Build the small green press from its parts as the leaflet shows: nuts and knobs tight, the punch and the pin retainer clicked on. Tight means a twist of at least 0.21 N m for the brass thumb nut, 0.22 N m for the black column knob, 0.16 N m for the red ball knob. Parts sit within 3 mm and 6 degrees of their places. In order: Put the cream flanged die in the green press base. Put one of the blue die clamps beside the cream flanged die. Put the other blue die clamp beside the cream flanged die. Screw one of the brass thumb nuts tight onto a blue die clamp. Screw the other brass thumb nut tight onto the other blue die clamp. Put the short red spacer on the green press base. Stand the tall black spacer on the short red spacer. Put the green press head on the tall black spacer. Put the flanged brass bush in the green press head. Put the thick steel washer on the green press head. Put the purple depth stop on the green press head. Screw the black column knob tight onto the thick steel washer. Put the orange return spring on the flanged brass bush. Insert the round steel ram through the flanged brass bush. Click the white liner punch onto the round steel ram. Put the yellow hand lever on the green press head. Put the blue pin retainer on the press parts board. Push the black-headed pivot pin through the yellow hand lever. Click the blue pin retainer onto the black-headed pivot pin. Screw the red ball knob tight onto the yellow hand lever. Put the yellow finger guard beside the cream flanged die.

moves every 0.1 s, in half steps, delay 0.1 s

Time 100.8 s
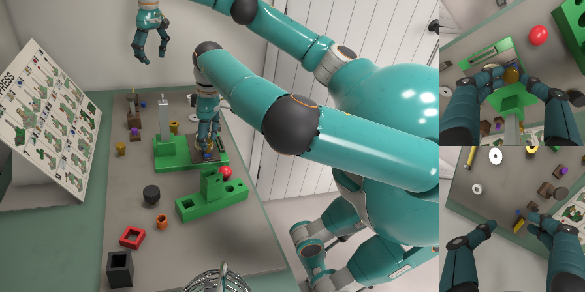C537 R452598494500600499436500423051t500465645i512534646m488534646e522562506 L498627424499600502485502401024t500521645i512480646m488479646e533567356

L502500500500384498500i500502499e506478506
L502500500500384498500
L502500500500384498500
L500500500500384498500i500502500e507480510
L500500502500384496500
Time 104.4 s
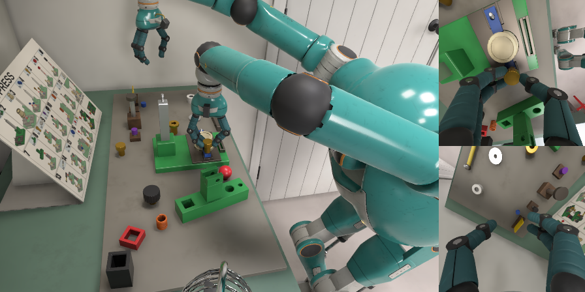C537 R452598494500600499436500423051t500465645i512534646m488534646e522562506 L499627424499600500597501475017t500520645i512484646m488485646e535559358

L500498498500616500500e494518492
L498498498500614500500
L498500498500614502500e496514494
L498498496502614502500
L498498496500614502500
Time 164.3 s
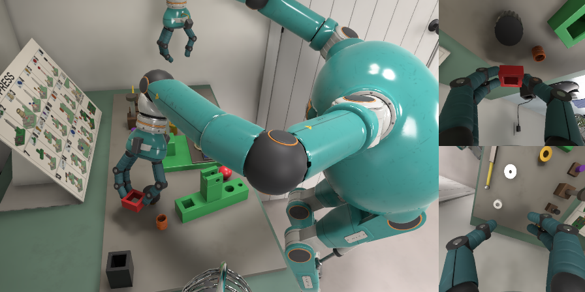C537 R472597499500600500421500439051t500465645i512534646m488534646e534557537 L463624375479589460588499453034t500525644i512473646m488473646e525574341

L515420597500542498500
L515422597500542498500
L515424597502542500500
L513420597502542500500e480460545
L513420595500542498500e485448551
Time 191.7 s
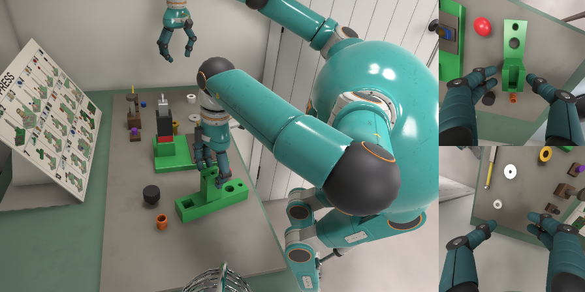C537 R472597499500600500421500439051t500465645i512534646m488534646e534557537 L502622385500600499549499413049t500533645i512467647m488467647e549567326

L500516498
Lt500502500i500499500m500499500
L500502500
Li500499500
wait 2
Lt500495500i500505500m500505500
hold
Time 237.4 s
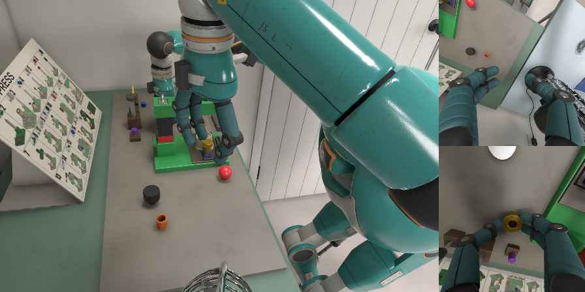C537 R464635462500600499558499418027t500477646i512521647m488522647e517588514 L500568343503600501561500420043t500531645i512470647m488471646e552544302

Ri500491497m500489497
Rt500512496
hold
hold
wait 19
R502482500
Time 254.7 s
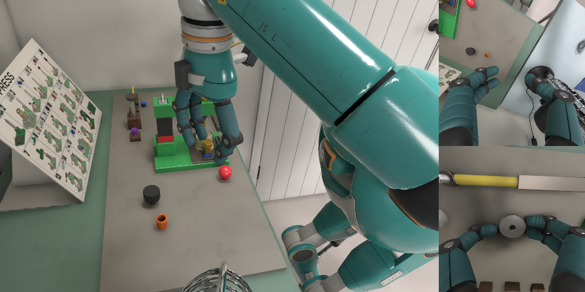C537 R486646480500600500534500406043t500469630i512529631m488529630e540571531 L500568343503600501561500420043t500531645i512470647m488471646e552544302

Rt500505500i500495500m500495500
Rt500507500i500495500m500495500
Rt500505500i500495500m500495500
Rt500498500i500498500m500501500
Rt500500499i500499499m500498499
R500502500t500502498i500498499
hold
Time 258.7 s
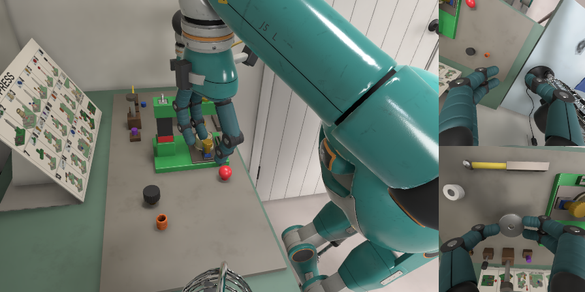C537 R478621473500600499532499405033t500473630i512523631m488524631e534568526 L500568343503600501561500420043t500531645i512470647m488471646e552544302

R432430430500504500500
R436426429502504502500
R452424425502506502500
R470418422500506502500
R494414420500506500500
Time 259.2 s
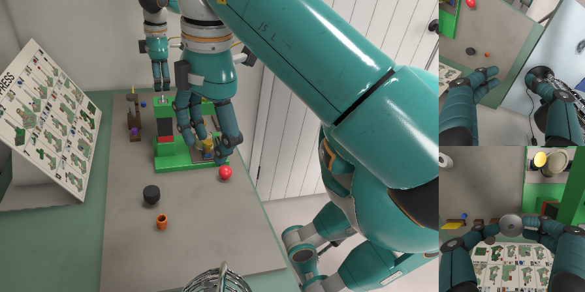C537 R463602453500600500528499404033t500473630i512523631m488524630e517562505 L500568343503600501561499420043t500531645i512470647m488471646e552544302

R512414421500506500500e484456431
R526414422500506502500e495452438
R532426426500506502500e501452444
R527482442500504500500e502470468
R518540463e500498496
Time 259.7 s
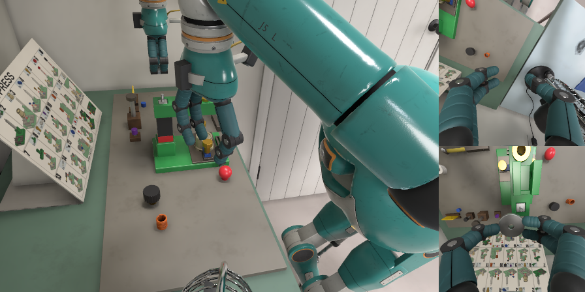C537 R468581433500600499523499403033t500473630i512523631m488524630e513551487 L500568343503600501561500420043t500531645i512470647m488471646e552544302

R507562484
R502552496
R500534500
R500520500
R500508500
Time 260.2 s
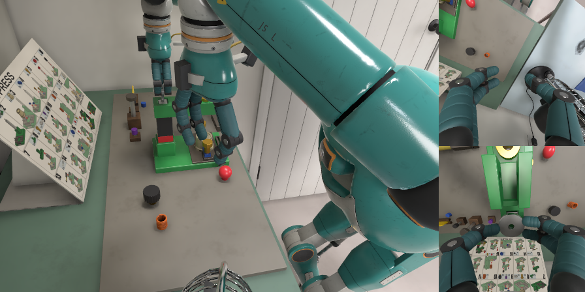C537 R470593430500600500523500403033t500473630i512523631m488524630e512553488 L500568343503600501561500420043t500531645i512470647m488471646e552544302

hold
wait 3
R500502500
R502504500500502502500
R502506500500502504500
R500506500
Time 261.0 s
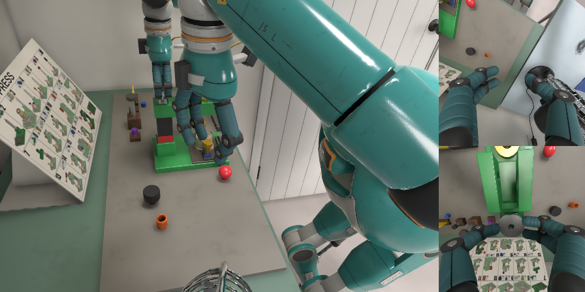C537 R470594429499600500522500402033t500473630i512523631m488524630e512554489 L500568343503600501561500420043t500531645i512470647m488471646e552544302

R500506500
R500504500
R500506500
R500508500
R500510500
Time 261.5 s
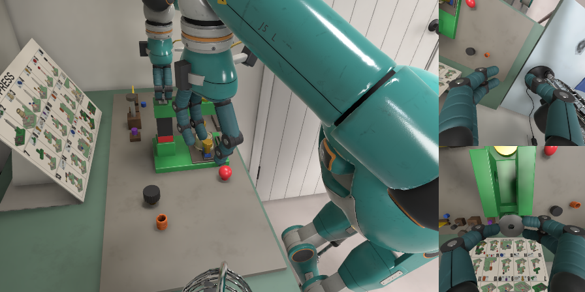C537 R470596429499600500522500402033t500473630i512523631m488524630e512554490 L500568343503600501561500420043t500531645i512470647m488471646e552544302

R500510500
R500510500
R500510500
R500508500
R500506500
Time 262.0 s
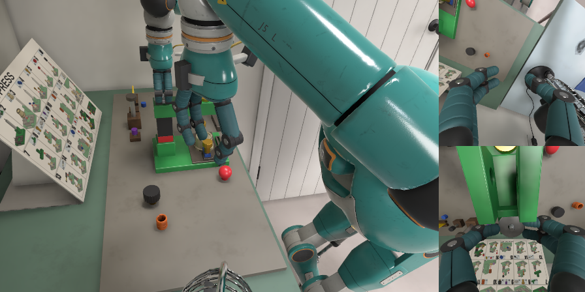C537 R470599429499600500522500402033t500473630i512523631m488524630e511556490 L500568343503600501561500420043t500531645i512470647m488471646e552544302

R500504500
R500504500
hold
hold
R500502500
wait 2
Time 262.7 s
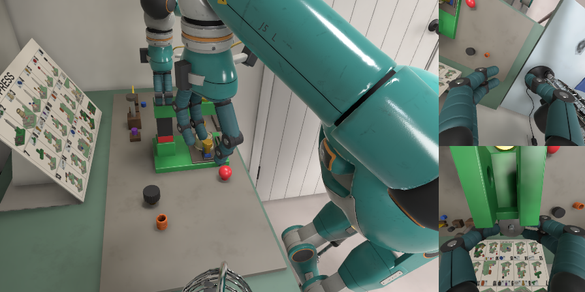C537 R470600429499600500522500402033t500473630i512523630m488524631e511556490 L500568343503600501561500420043t500531645i512470647m488471646e552544302

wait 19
Rt500507497i500496499m500495499
hold
R500502500t500504498i500497499m500497499
Rt500501500i500499500m500499500
Rt500499500i500501500m500501500
Rt500497500i500503500m500503500
Rt500495501i500504500m500504500
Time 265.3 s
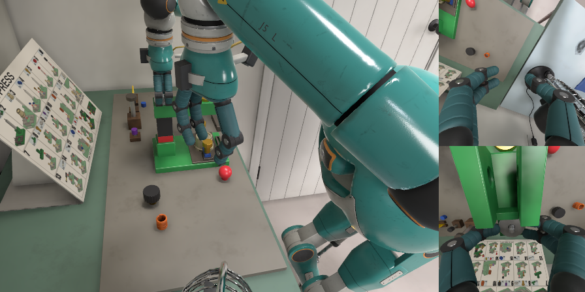C537 R470600429499600500522500402033t500473630i512523631m488524631e511556490 L500568343503600501561500420043t500531645i512470647m488471646e552544302

Rt500494500i500507500m500506500
Rt500492505i500512507m500511507
Rt500491507i500510507
Ri500508506m500508506
Rt500497503
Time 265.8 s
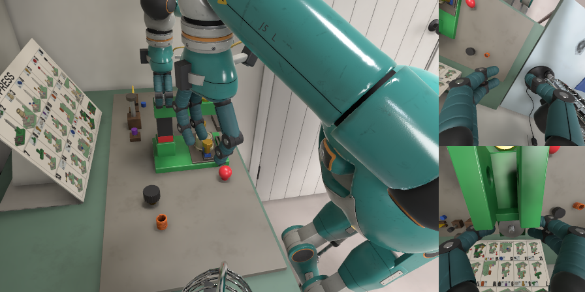C537 R470600429499600500522500402054t500464634i512535636m488535636e511556490 L500568343503600501561500420043t500531645i512470647m488471646e552544302

Rt500500501i500501501m500501501
hold
hold
hold
hold
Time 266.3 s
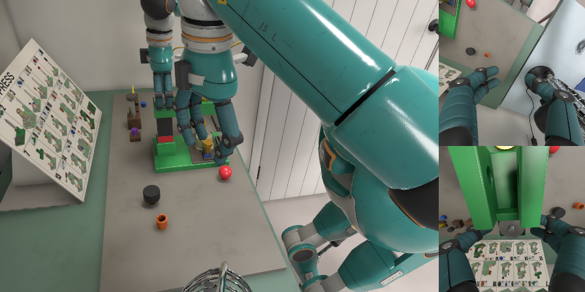C537 R470600429499600500522500402060t500461637i512538638m488538639e511556490 L500568343503600501561500420043t500531645i512470647m488471646e552544302

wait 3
R500496500
R500482500
R498468502500498500500
R490458507500492500500e506482492
R483460513500486498500
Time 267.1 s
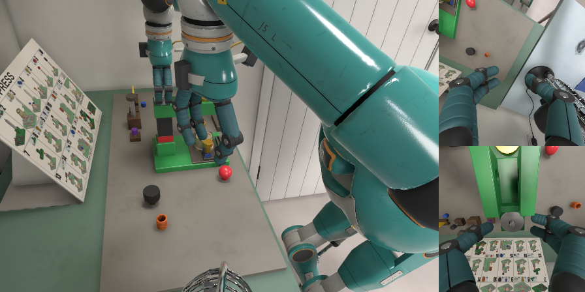C537 R469595430499600499523500403060t500461637i512538638m488538639e511555490 L500568343503600501561500420043t500531645i512470647m488471646e552544302

R477476517500484498500
R475492519500484500500
R481498515500488500500
R490500509500492500500
R496500502
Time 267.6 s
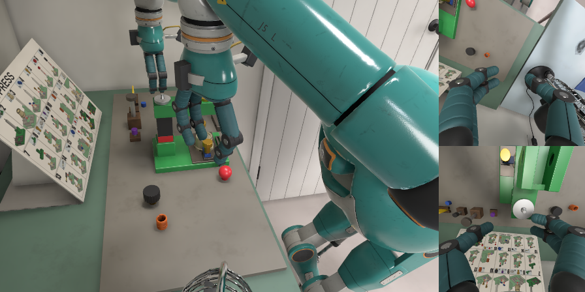C537 R464591434500600499536499407060t500461637i512538638m488538639e511554488 L500568343503600501561500420043t500531645i512470647m488471646e552544302

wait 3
Rt500497502i500503502m500503502
Rt500487507i500509506m500512507
Rt500474509i500525509m500525509
Rt500472507i500531506m500530506
Rt500477502i500522503m500520502
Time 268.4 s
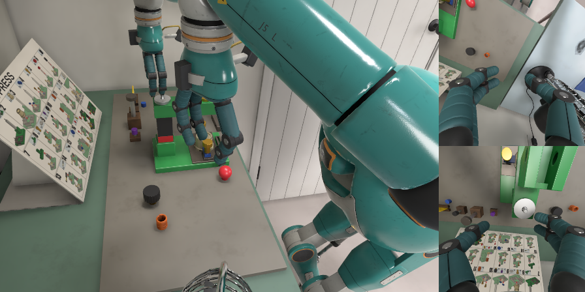C537 R464591434499600499536499407084t500449644i512549644m488550645e511554488 L500568343503600501561500420043t500531645i512470647m488471646e552544302

Ri500512499m500512499
Rt500494499i500505499m500505499
hold
Rt500501500i500498500m500498500
R500490500t500510500i500489500m500489500
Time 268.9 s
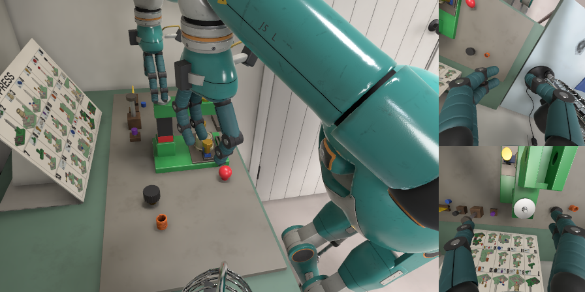C537 R464591434499600499536499407126t500425646i512573646m488574647e511554488 L500568343503600501561500420043t500531645i512470647m488471646e552544302

R500474500t500512500i500488500m500488500
R483468513500488500500t500510500i500489500m500489500
R460476530500472500500t500508500i500489500m500489500
R438496545500458500500t500507500i500488500m500489500
R429516554502450500500t500506499i500489500m500489500
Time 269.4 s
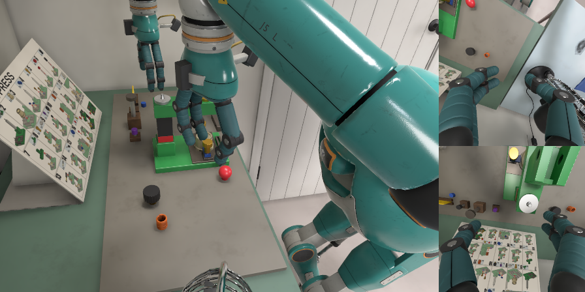C537 R460585437500600499545499411104t500438646i512559647m488559647e511553485 L500568343502600501561500420043t500531645i512470647m488471646e553544302

R429544554502452500500t500506499i500489500m500489500
R438570545502458500500t500507499i500488500m500489500e483534491
R460592530502472502500t500508500i500488500m500489500e489540515
R481604513500486502500t500509500i500488500m500488500e494542530
R494602504t500509500i500488500m500488500e496538532
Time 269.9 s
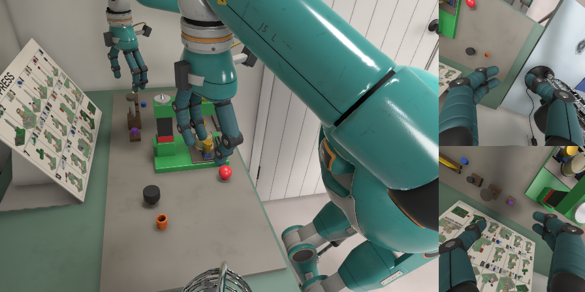C537 R443599449500600500575499434076t500448645i512541647m488542647e507561483 L500568343503600501561500420043t500531645i512470647m488471646e552544302

R500592502t500509500i500495500m500494500
R500572500500500500500t500509500i500495500m500495500
R500552500t500512500i500497500m500496500
R500534500t500501500i500498500m500498500
R500520500t500503499i500495499m500495499
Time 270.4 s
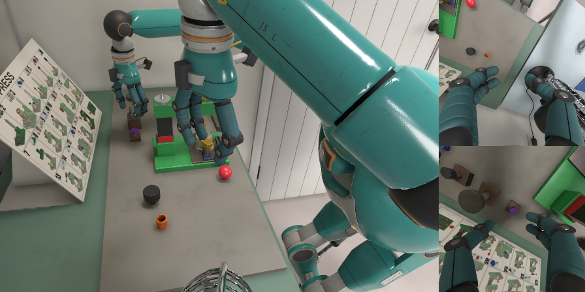C537 R443621449500600500576499436052t500462646i512531647m488531647e506570488 L500568343503600501561500420043t500531645i512470647m488471646e552544302

R500510500t500505500i500499500m500499500
Rt500505500m500499500
Rt500505500
Rt500501500i500499500m500498500
Rt500502500i500501500m500500499
Rt500501500m500501500
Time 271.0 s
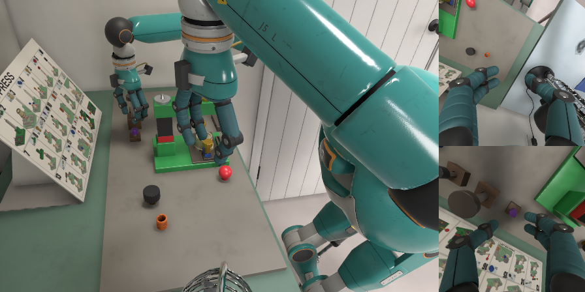C537 R443624449500600499576499436042t500469645i512528647m488528647e506571489 L500568343503600501561500420043t500531645i512470647m488471646e552544302

Ri500501500m500501500
hold
Rt500501500i500498500m500499500
R502514500t500505500i500495500m500495500
R502534500
R502548500t500501500i500499500m500499500
R500550500t500504499i500496499m500497499
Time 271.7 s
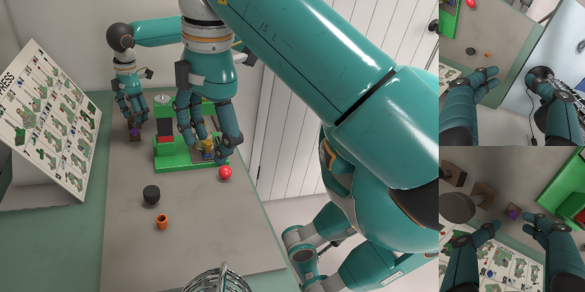C537 R443628449500600500577500436034t500474645i512525647m488525647e505573490 L500568343503600501561500420043t500531645i512470647m488471646e552544302

R500540500t500501500i500499500m500499500
R500528500t500504499i500496499m500497499
R500514500t500506499i500495499m500495499
R500506498t500500501i500501500m500500501
Rt500498501i500502501m500501501
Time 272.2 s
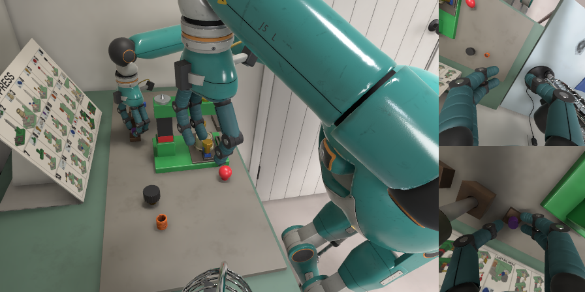C537 R443636449500600499576499435026t500478644i512521646m488522646e505577491 L500568343503600501561500420043t500531645i512470647m488471646e552544302

R500500500i500503501
Rm500501500
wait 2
Rt500506500i500494500m500494500
Rt500512500i500488500m500488500
Rt500504500i500497500m500497500
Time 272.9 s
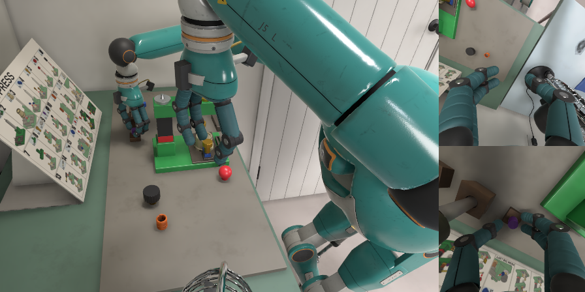C537 R443636449500600499576499436027t500478646i512521647m488521647e505577491 L500568343503600501561500420043t500531645i512470647m488471646e552544302

Rt500506498i500495498m500495498
Rt500504500i500495500m500495500
Rt500506498i500494499m500495499
Rt500511496i500491497m500492497
Rt500515493i500489495m500489495
